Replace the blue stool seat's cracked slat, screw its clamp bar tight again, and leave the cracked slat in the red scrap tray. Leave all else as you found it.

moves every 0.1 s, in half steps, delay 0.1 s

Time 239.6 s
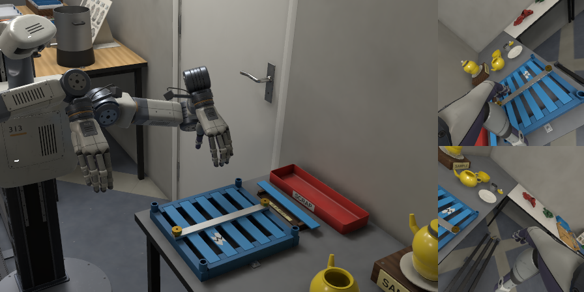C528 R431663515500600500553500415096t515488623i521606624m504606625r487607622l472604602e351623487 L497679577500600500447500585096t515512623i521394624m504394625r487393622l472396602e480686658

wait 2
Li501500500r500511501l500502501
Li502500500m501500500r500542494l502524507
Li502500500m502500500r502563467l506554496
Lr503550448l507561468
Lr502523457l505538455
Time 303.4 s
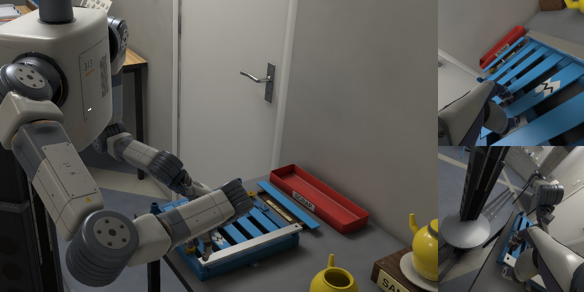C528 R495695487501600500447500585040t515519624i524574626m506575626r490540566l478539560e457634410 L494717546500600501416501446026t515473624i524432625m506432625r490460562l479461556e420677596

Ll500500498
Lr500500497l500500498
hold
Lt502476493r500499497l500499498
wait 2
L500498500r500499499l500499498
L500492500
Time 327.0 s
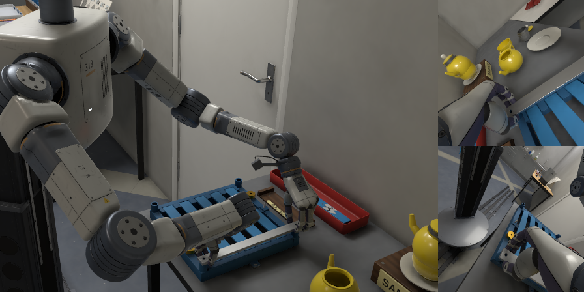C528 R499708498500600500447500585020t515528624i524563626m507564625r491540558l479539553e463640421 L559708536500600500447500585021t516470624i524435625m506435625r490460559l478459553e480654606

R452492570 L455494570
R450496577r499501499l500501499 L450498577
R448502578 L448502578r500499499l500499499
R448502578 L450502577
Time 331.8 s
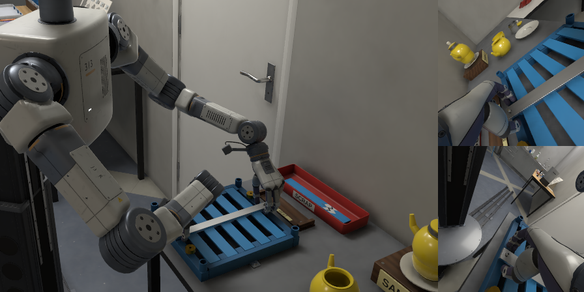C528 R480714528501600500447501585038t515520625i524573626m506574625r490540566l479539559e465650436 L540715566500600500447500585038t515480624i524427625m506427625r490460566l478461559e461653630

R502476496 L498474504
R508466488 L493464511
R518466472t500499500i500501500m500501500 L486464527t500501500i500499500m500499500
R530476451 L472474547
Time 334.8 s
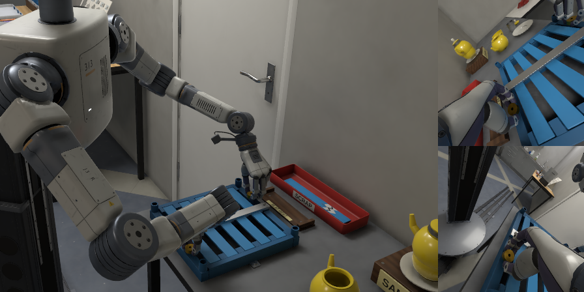C528 R489714512500600500447500585020t514529624i524564626m506563624r490540562l479540555e463646427 L532714581500600500447500585020t515469624i524434625m506435625r490459560l479459554e452646641

R492464512r500500497l500500498 L508464491t501482495i498509498m499509497r500499498
R481460524 L517460477
R468466543r500501497l500501498 L529464457t502480493i498510497m500510496r500499498l500500499
R460480555 L539478444
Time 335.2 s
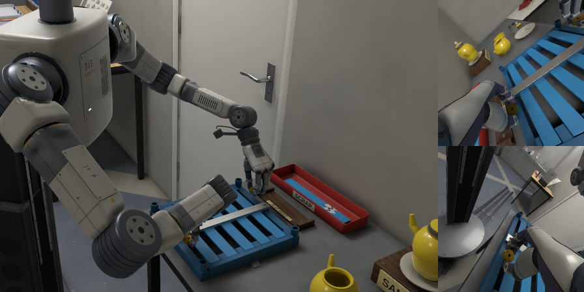C528 R486708516500600500447500585020t514529624i524564626m506563624r490540559l478541553e464644428 L535707577500600500447500585020t515469624i523434625m506435625r490458558l479459553e455646640

R457492560t503517495i499489497m500494498l500501498 L542492438
R463502549t503519494i498488496m500493497r500501499 L537502451
R475506532t503522493i498487496m500492497 L524506466t502479493i499511497m499511496r499499499l500499499
R487506516r500501499 L510506484
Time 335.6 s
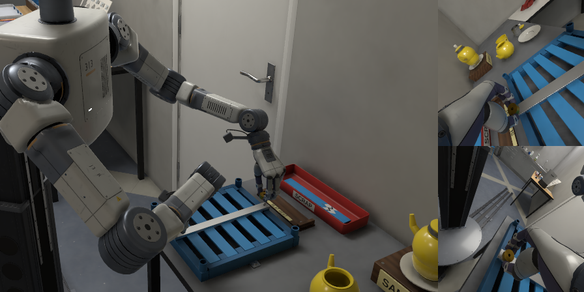C528 R479707526500600500446500584019t515529624i524564626m506563624r490542557l478541551e466647433 L541707567499600500447500585019t515469624i524434625m506435625r490457557l478459552e462650632

Rt503521493r499501499
hold
hold
R503502497 L498502501
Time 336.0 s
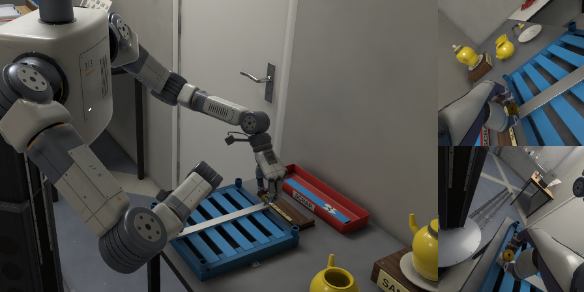C528 R479708527500600500447500585019t515529624i524564626m506563624r490542556l478542551e466647433 L541707566500600500447500585019t515469624i524434625m506435625r490457556l478458551e463650632

R505504496 L495504504
hold
R500504497 L497504503
R499508498 L500506500
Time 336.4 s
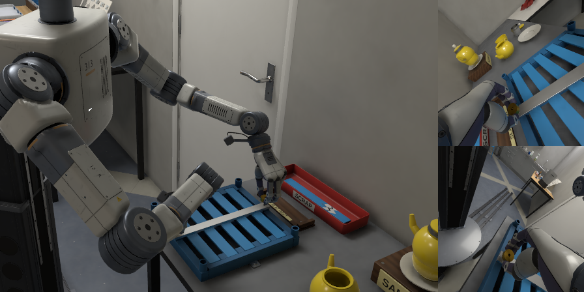C528 R479708526500600500447500585019t515529624i524564626m506563624r489542556l478542551e465647433 L541708567500600500447500585019t515469624i524434625m506435625r490457556l478458551e462650632

R500512500 L500512500
R500512500 L500512500
R500510500 L500512500
R500508500
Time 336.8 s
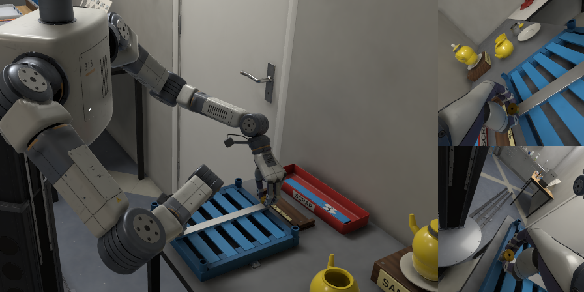C528 R479710526500600500447500585019t515530624i524565626m506563624r489542556l478542551e465648434 L541710567500600500447500585019t515469624i524434625m506435625r490457556l478458551e462651631

hold
hold
R502502499500538500500t502522492i497485495m500491496r500501500 Lt501490497i499506499m500506498
R502502499498574501500t502523492 L500502500500494500500t501500500i500500501m500501500
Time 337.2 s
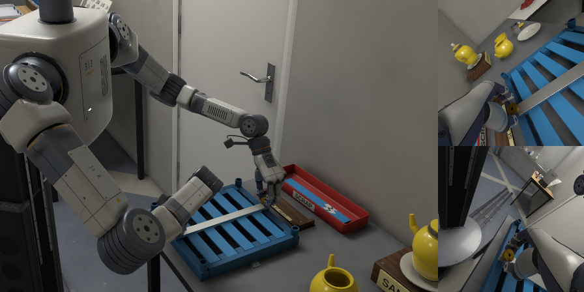C528 R479711527500600500452500588019t515529624i524565626m506563624r490542556l478542551e464649433 L541710567500600500447500585019t515469624i524434625m506435625r490457556l478458551e462651631

R500502497500596500500 L499502498500460500500t500502500i500498500m500498500e466532484
R500502500500594500500 L499504498501422502500t500504500i500496500m500496500e442558465
R500502500500594500500 L499504498501394502500t500507500i500494499m500494500r500501502l500501501
R501502502500600500500 L503500500502380499500m500495500r500502505l501502505e437582417
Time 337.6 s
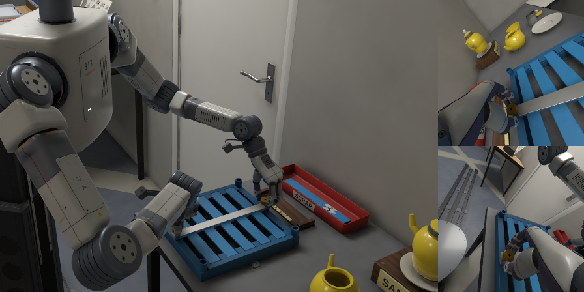C528 R479711526499600500510500600019t515529624i523564626m506563624r490543556l478542551e452654426 L540711567499600500418499557029t515473624i524430626m506430625r490457557l478458551e454659626

R501502502500604497500 L506498500502372499500i500499500m501498500r500501504l500501503
R501502502500606497500 L504496502502370499500r501503504l501502503
R501502502499606498500 L504496502502368499500m500501500r501502504l501502503
R501500502500606500500 L503498500503370500500m500501500e515536364
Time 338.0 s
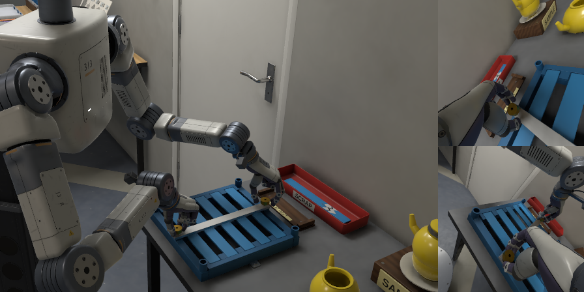C528 R479711526499600500570500571019t514529624i523564625m506562624r490543556l478542551e432668432 L541711566499600499402499478034t515477624i524428626m506428625r490460563l479461556e446674603

R503500503500604500500 L502500499503372500500r500500502l500500502e555506404
R503502503499606498500t505525491m499492497 L504500499504370499500t500498500i499503500m500503500r499499502l500499502e575490415
R503502503499606498500 L504498502504370499500t500496500i499506500m500505500
R501500502499606498500 L504498499503370500500t500496500m500505500
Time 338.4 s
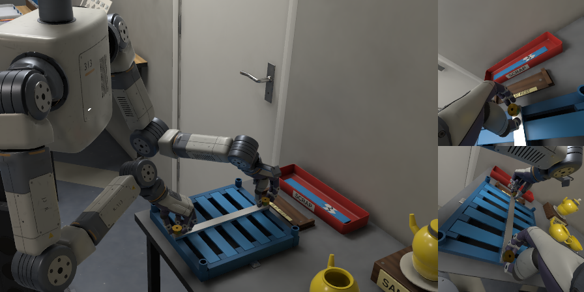C528 R479711526499600500599501512019t513528624i523563625m506562624r490543556l478542551e415677451 L541711566500600500450500413029t515476624i524431626m506431626r490460565l479461559e456674585

R501500502499606498500e448516628 L503498497501402502500t500496500i500506500m500505500
R503502503499604498500t506523492i499489496m500493497 L503498497501444502500t501500500i500501500m500501500
R503500503499580498500t502511498i499495499m500497499e485500597 L501500502501480502500t501493499i500504499m500504499r500500499
R503500503500548500500t500499500i500501500m500501500e503498553 Lt502484495i499508497m500508496r500500497l500500497
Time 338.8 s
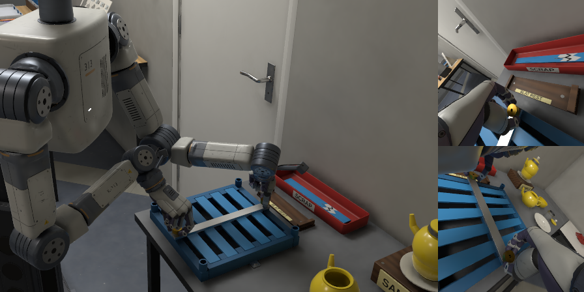C528 R479711526500600500587500451020t513528624i523563625m505563624r490543556l478542551e407679473 L541710566500600500493500400024t515473624i524435626m506434626r490460566l479461559e463671572

Rt500497500i500503500m500502500 L500500500t502475492i498512496m499512495
R501502502500506500500t501496500i500504500m500504500 Lr500500497l501500497
Rt502495500i500507500m500507500r500499502l500499502 Li498512496m500511496r500500497l501499498
Rt503496500m501506501r500498506l500499503 Lt502477492m500511496l501499498
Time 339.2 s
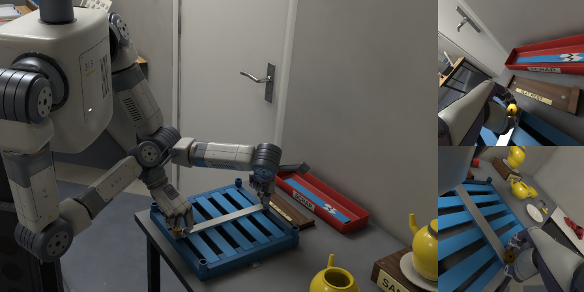C528 R479711527500600500583500444029t513523624i523568625m505567624r490543557l478541552e409679475 L541711566499600500493500400020t515471624i523437625m506436625r490460562l479460556e463671572

Rt502498500r500499504l501497504 Lr500500497l500499498
Rt501500500r501497504l501499505 Ll500500498
R500498500500498500500r500498504 Lr500499497l500500498
R500498500500466500500l500501503 L501498502500534500500e483510535
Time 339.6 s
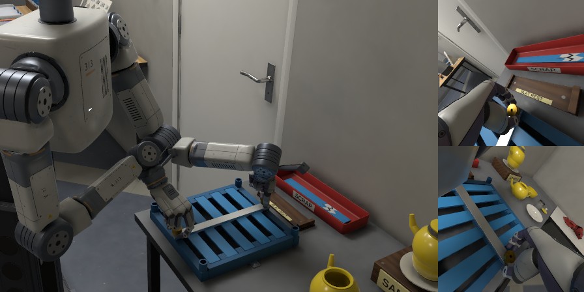C528 R479711527500600500583500444034t514522624i523571625m506571625r490539563l479539557e409679475 L541710566499600500493500400019t515471624i523437625m506437625r490460559l478460553e463671572

R501498502500420500500r500500502l500500502e527500401 L501500502499580498500r500499498l500499498
R502500499500382500500r500501501 L501500502500618497500
R500498500500370500500r500501501e565478345 L500500500500632497500e439508635
R500500500500366500500r500501501 L500500500500634500500m500510496r500499499
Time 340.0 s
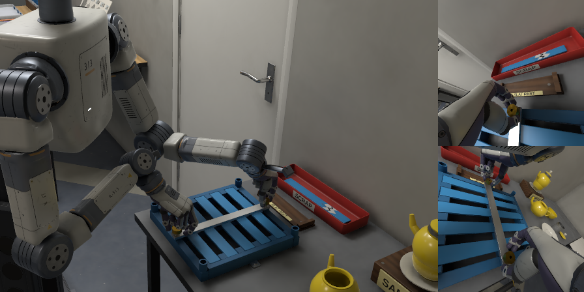C528 R479711527500600500600500505034t514522624i523571625m506571625r490540565l478539559e415678453 L541711566500600501436501424019t515471624i523437625m506437625r490459557l478459551e454674590

R500500500500366500500 L501500502500634500500
R500500500501368502500e618426379 L500500500499632498500e483450650
R499498498501368502500 L500500500499634498500
R502498499503374503500 L498500501497628500500
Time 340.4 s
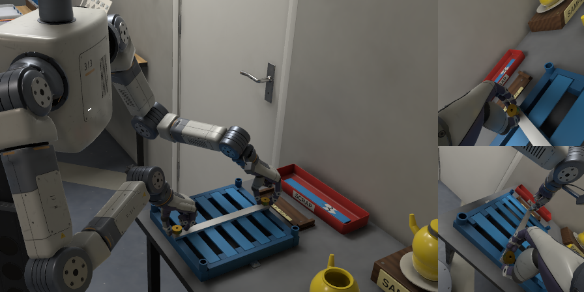C528 R478711527500600499561501579034t514522624i523571625m506571625r490540566l478539559e436666430 L541711566500600502400500499019t516471624i523437625m506437625r490458556l478459551e451666617

R503500497503380503500 L498500501497622500500
R503500497503390503500 L500500500497610500500t501476492r500499499
R503498497501398502500 L500500500497602500500
R503498500501404502500 L501500502497596500500
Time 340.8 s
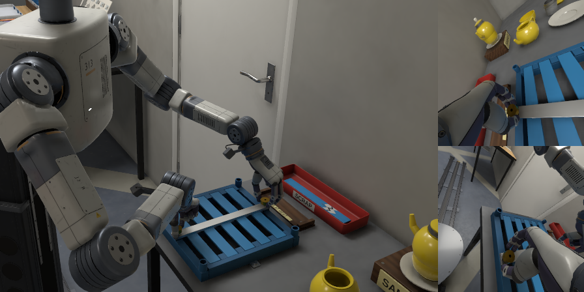C528 R479711527500600499492501600034t514522624i523571625m506571625r490540566l478539559e459649427 L541711566500600501427499568019t515471624i523437625m506437625r490457556l478459551e460651633

R503500500501404502500 L501500502497596500500
R501500502501402502500 L501500502497598500500
R501498502501398502500 L501500502497602500500
R501498502500388500500 L501500502500612500500
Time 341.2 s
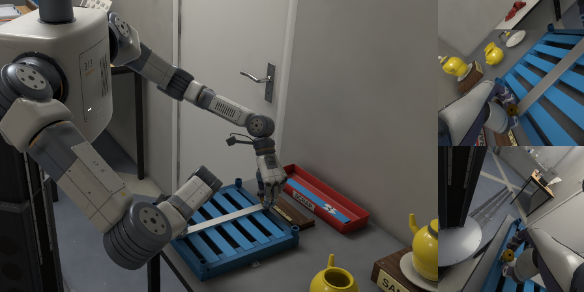C528 R479711527500600500434500575034t514522624i523571625m506571625r490540566l478539559e470644437 L541711566500600500480500598019t515471624i523437625m506437625r490457556l478459551e471646630

R500500500500376500500 L502500499500624500500
R498500501498370501500 L502500499500630500500
R501500502498368501500t501504500i500496500m500495500 L502500499500634500500
R501500502500366500500t501505500e517492609 L502502499500634500500
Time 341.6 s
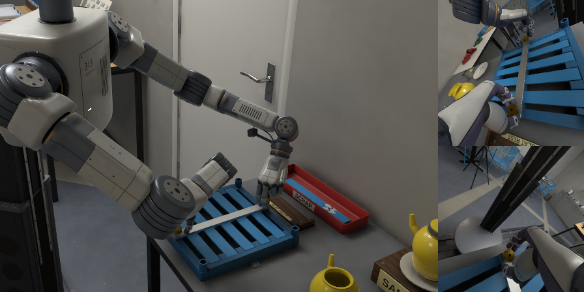C528 R479711527500600500400500503033t515523624i523571625m506570625r490540566l478539559e479640457 L541711566501600499559500581019t515471624i523437625m506437625r490457556l478459551e487643614

R502500499499368498500i500496500m500495500e491520591 L502502499501634502500
R499500498499368498500t500504500i500495500m500495500e484526577 L502500499503634500500
R500500500499372498500t500503500m500500499e486516561 L500500497503630500500t500481494i499510497m500508497
R503500500499406498500t500504500i501500500m500501500 L502500499503594500500t500493498i500504499m500503499
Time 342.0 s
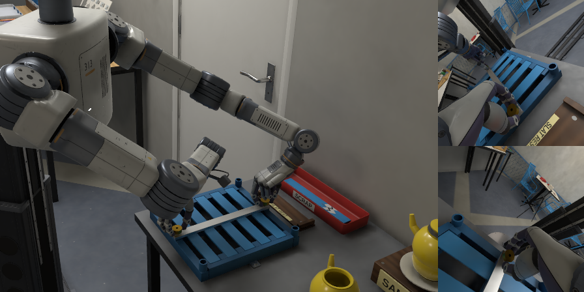C528 R478710527499600501432500426023t515527624i523566626m506565625r490540566l478539559e478643472 L541711566500600499600500509019t515471624i523437625m506437625r490457556l478459551e498637596

Rt500503499i500498499m500497499e493506516 L502500499501548502500t500501500i500499500m500499500
R503502500499524498500t501512497i499493498m500491498r500500498l501500499 L500500500501478502500t500503500i499497500m500497500
R500502500500584500500t501520493i498488496m499486495r500500497l501500497 L500500500501418502500t500505500i499495500m500496500
R501502502500620500500t502523492i498487496m499485494e480530449 L500500500501380502500t499506500i500494500m500494500r500501502l501502502e469520568
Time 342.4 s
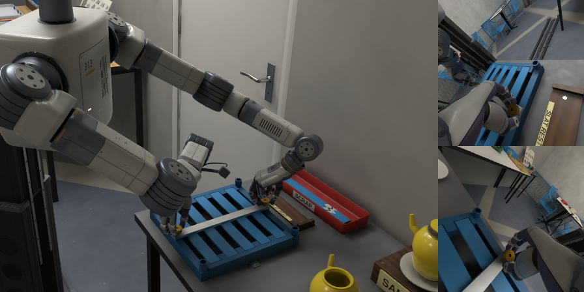C528 R479710527500600500431500427020t515530624i524564625m506565625r490540564l479539558e476646472 L541711566500600499599500510026t516474624i523433625m506433625r490457556l478459551e498637595

R501502502500632500500r500500497l501500497e490516430 L500500500501368502500t500504500r500502506l501502505
R500500503500630500500r500500497 L498498501500368500500r500501504l501502505
R500500503500632500500l500500498e469524405 L498498501500368500500r500501507
R500502503502632499500r500500497l500500498 L498498501500368500500l500500502
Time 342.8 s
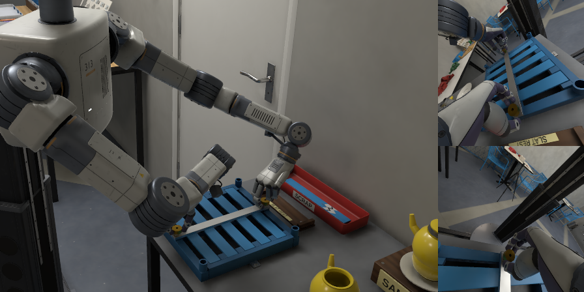C528 R479711526500600499400500505019t516530624i524564625m506564625r490540561l479539555e472650457 L541711566500600500557500582035t515478624i524428625m506429625r490459561l479461556e487643614

R501502502502630499500 L500500503498368501500r500501504l500500502
R501502502502624499500r500501497l500501498 L498500501497374500500t500499500
R501502502500618500500 L498500501499380498500r500500501l500500502
R500502503502610499500 L499498498499390498500e421522543
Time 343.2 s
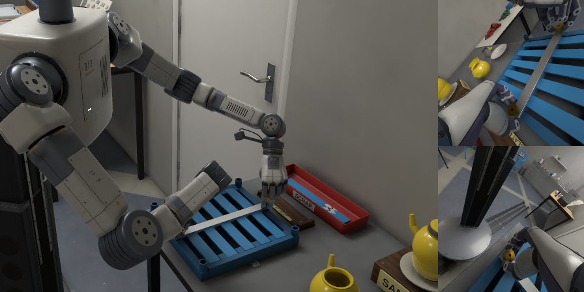C528 R479711526500600499435500576019t517530624i524564625m506563625r490541558l479540552e459657440 L541711566500600501479499598034t515478624i524428625m506429625r490460565l479461558e471646630

R501502502502608499500m500488495r499501499l500501499 L500500497499392498500e413554506
R501502502502606499500 L500500497499394498500e414574476
R503502503502608499500t500524492r500501499l500501499 L500502500500392500500
R503502503500612500500 L501502502502386499500e435578432
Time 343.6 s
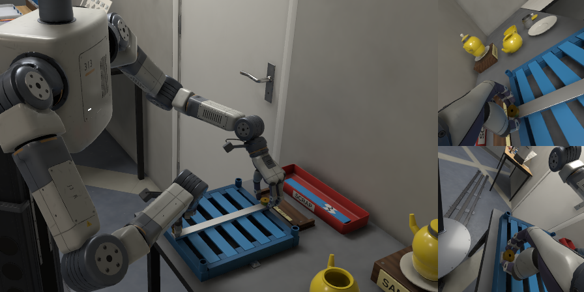C528 R479711526499600500500500600019t517529624i524564625m506563625r490542557l478541551e443663431 L541710566500600500421500561034t515477624i524428625m506429625r490460566l478461559e456657628

R501502504499620498500e373562526 L501502502502380499500
R503502503499626498500t500524491r499501499 L501500502502372499500
R503502503500630497500 L503500503503368500500
R504502502499632498500 L501500502503366500500e505552349
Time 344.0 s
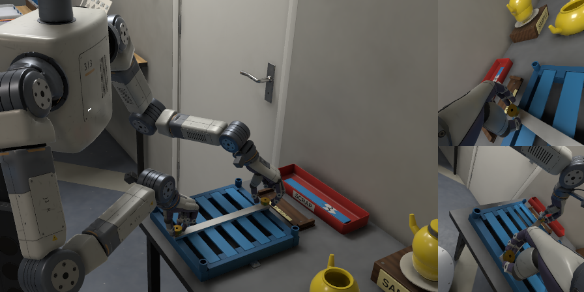C528 R478711527499600501572500569019t514528624i523562624m506563625r490542556l478542551e419674440 L541710566500600499401500485034t515477624i524428625m506429625r490460566l478461559e447672607

R504502502499632498500 L500502500503368503500e540522380
R504502502497634500500i499491498m500489496r500501500 L502502499503366503500t500499500i500502500m501502500e571496408
R503502500497634500500e421502667 L503500500504366502500t500496500i500505500m501505500
R503502500496632501500t504523492i499493498m500490496e485496636 L503500500504368502500e577478390
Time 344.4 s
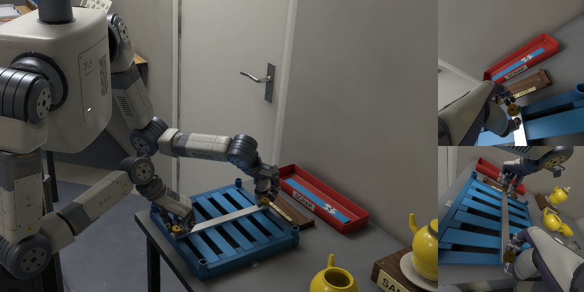C528 R479711527499600502600501490019t512528624i524561625m506563625r490543556l478542551e398679469 L541711567500600499447499415031t516476624i524430625m507431625r490460566l478461559e456674587

R500502500496602498500t502511497i499497498m500495498e527498582 L500500497503398503500t499496500i500505500m500505500
R501502502496562498500t501499500i499501499m500500499r500499500e540500537 L500498497503440503500t500502500i500505500m500505500
R501502502497526500500t501497500i500503500m500502500 L500500497501474502500t500499500i500501500m500501500
Rt501496500i500505500m500504500 Lt501491498i500502499m499504498r500500499l500500499
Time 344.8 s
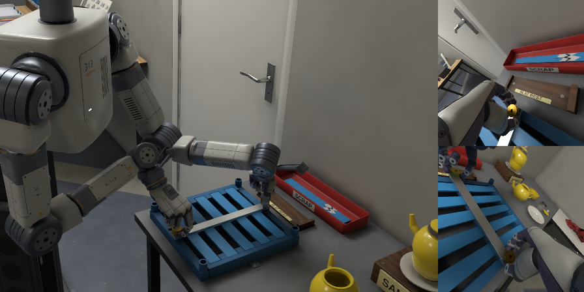C528 R479711527501600501583500444023t512525624i524563624m506564625r490542556l478542551e403679479 L542711566500600500493500400025t515475624i524436625m507435626r490460566l478461559e464671574

R498500501t502496500i500507501m500508500r500499502l500499501 Lt502482495i499506497m499507496r500500497l501500497
Rt502497500m500506500r500499504l500499503 Lt502482495i499507498m499509496
Ri500504501l500499503 L500498500t501484496i499507498m500508497r500500497l501499497
R500498500500486500500t501500500r500499506l501498505e518504472 L500498500500514500500t501485496r500500497l501499498
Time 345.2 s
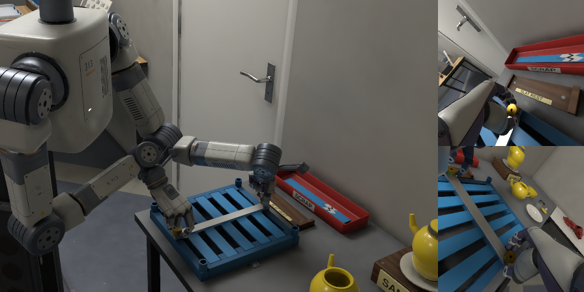C528 R479711527500600500583500444033t514522624i524570625m506571625r490541559l478541554e403679480 L541711566500600500493500400020t515471624i524436625m506436625r491460563l479461556e464671574

R501498502500442500500l501499503e541508410 L501498502500558500500l500500498
R500498500500398500500r500499505l500500503 L501498502502602499500r500500497l500500498
R499500498500372500500r500500502l500500502 L500498500502628499500i499507498m500508497l500500498
R497498500501368502500r500500502 L500498500500632500500t501481494i499508498m500509497r499500497l500499498e446496640
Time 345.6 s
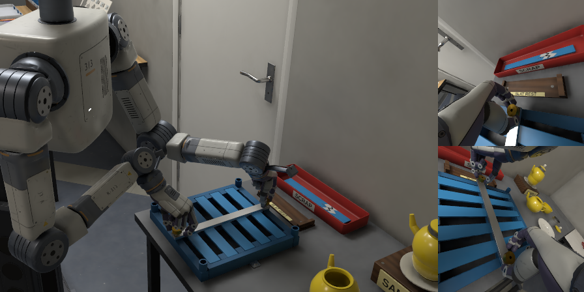C528 R479711527500600500600500493034t515522624i524571625m506571625r490540565l478540558e410679459 L541711566500600501444500417020t515472624i524437625m506436625r491460559l479460553e456674588

R498498501500366500500l501500501 L501498502499634498500t501479493i498509497m500510496r499499498
R501498502501368502500l501500501 L501500502499634498500t501477492i498510497m500511496l500499499
R500500500503366500500 L500498500499634498500r500499499l500499499e492438648
R502500499503370500500 L500498500499632498500r500499499
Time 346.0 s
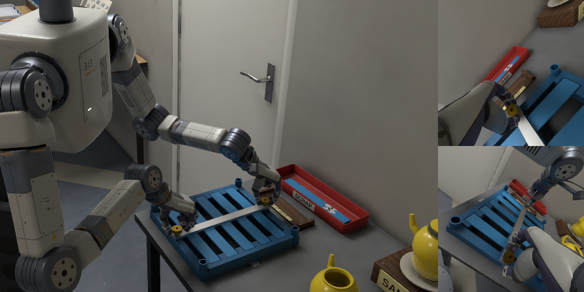C528 R479711527500600499569501572034t515522624i524571625m506571625r490540566l479539559e429670434 L541711566500600501401500489020t515471624i523437625m507436625r490459557l478459552e452667615

R502500499501378502500 L500498500497624500500l500499499
R503498500501384502500 L500498500497616500500
R502498499501392502500 L501498502497606500500m499511495r500499499
R502498499503400503500 L501498502497600500500
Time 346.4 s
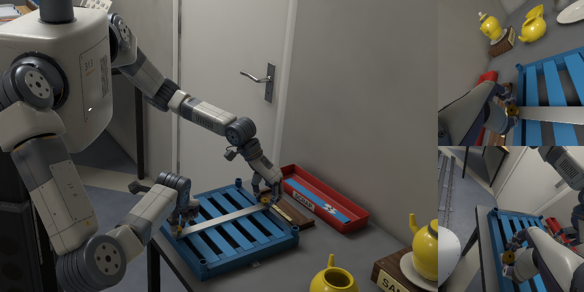C528 R479711527501600499500501600034t515522624i524571625m506571625r490540566l479539559e453655427 L541711566500600501421499561020t515471624i523437625m506436625r490458557l478458551e460651632

R502498499501402502500e573462540 L501498502497596500500
R501498502501402502500 L501498502497596500500
R500500503501398502500 L501498502497600500500
R500500503501394502500 L503498500497608500500
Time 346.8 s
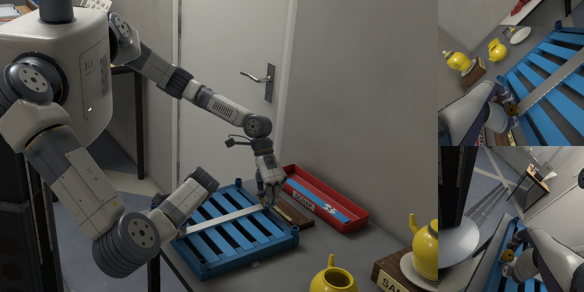C528 R479711526500600500440500580034t515522624i524571625m506571625r490540566l479539559e466649436 L541711566500600501473500596019t515471624i523437625m506436625r490458556l478458551e470645631

R501500502500382500500 L503498500498618501500
R501500502500374500500 L502498499500628500500
R501500502500370500500 L502498499500632500500
R500500500500366500500t500509501i500495500m500496501 L502498499500634500500t500478492i499511496r500499500
